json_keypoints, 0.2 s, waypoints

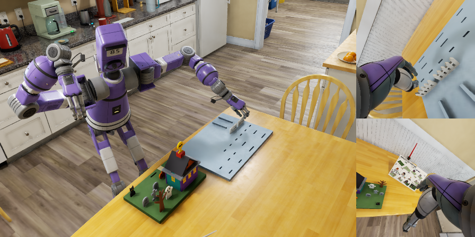R 418 -275 497, 0 0 -100, 99 -15 0, 96, tips 15 -12 123, 21 106 124, 4 106 125, -13 107 122. L 399 623 86, 2 36 -93, -96 -25 -12, 15, tips 15 -49 121, 21 -79 125, 4 -80 125, -10 -40 66. Base. Camera 1500 -505 1111, -71 44 -55, 56 83 -5
{"right": {"points": [418.6, -275.0, 616.9, 361.2, -266.1, 496.9, 475.8, -283.6, 496.8], "thumb": [15.0, -12.0, 123.1], "index": [21.1, 105.6, 124.2], "middle": [4.0, 106.2, 125.3], "ring": [-12.5, 106.7, 121.6]}, "left": {"points": [396.9, 580.1, 197.9, 382.4, 618.9, 83.9, 416.0, 627.8, 88.1], "thumb": [15.0, -49.5, 120.8], "index": [21.0, -79.4, 124.9], "middle": [3.9, -79.6, 125.3], "ring": [-10.0, -40.5, 66.1]}, "base": [0.0, 0.0, 0.000]}

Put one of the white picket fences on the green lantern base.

{"right": {"points": [418.6, -275.2, 616.9, 361.2, -266.4, 497.0, 475.8, -283.9, 496.8]}, "left": {"points": [396.6, 581.9, 191.9, 382.0, 620.9, 77.9, 415.8, 629.8, 82.1], "thumb": [15.0, -49.0, 120.6], "index": [21.0, -79.8, 125.2], "middle": [3.9, -78.9, 125.2], "ring": [-10.2, -40.6, 65.5]}, "base": [0.0, 0.1, 0.000]}
